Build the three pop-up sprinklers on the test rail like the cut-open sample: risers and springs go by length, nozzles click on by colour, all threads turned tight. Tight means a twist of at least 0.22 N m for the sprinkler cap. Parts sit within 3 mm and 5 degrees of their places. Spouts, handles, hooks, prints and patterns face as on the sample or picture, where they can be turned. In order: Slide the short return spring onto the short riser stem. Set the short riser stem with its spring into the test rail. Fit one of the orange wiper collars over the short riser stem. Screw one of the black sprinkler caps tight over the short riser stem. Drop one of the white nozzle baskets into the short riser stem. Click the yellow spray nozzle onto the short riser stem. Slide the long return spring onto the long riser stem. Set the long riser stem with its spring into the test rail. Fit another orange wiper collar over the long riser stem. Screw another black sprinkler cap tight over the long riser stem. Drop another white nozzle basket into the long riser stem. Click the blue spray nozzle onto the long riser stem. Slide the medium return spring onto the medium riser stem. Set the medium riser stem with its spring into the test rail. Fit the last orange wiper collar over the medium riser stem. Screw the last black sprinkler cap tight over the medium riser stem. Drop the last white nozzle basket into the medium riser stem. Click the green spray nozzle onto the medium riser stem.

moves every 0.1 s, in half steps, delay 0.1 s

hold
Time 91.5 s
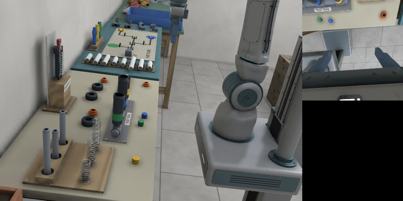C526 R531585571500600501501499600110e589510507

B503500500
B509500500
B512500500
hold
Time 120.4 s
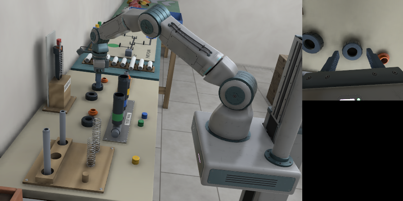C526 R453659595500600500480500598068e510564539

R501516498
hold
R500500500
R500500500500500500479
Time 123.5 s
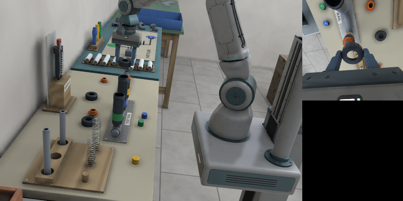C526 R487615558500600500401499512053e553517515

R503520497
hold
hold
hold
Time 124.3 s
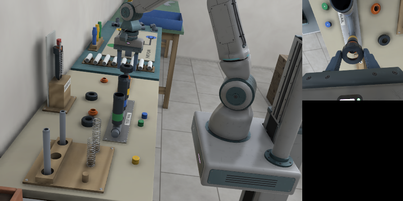C526 R487620557500600500401500511053e551518516

R502528501
R502530501
R500528500
R500522500
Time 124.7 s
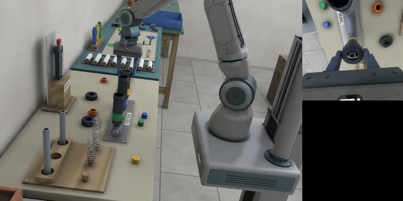C526 R487626558500600500401500511053e548520517

R500514500
hold
hold
R500506500500542500500
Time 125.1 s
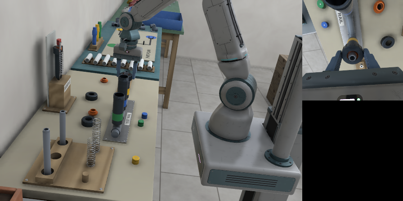C526 R487628558500600500401500511053e547520517

R500506500500586500500
R500506500500604500500
R500506500500606500500
R500506500501606498500
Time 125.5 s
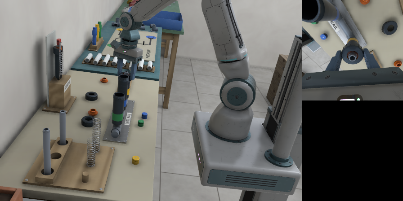C526 R487628558500600500424500565053e546520514

R500506500501606498500e480504477
R500504500500604500500
R500504500501604498500
R500504500501606498500
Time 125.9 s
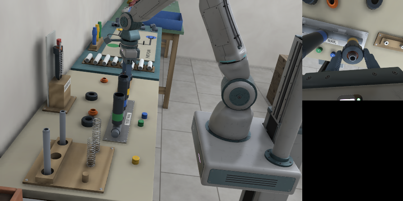C526 R487628557500600500490500600053e542521510

R499504502500606500500
R499504502500606500500
R499504502501606498500e477512472
R499502502501606498500
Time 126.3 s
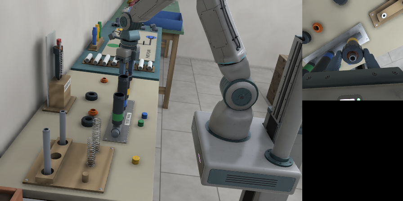C526 R487628557500600500563500578053e539522505

R499502502501606498500
R499502502501606498500
R499502502501606498500
R499502502501606498500
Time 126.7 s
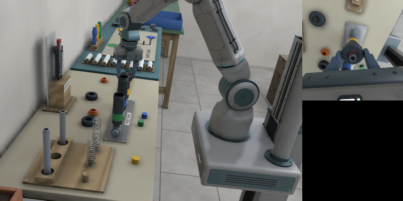C526 R487628557500600500599500512053e535525500

R499502502501606498500e469522465
R499500504500604500500
R499500504500604500500
R499500504500606500500
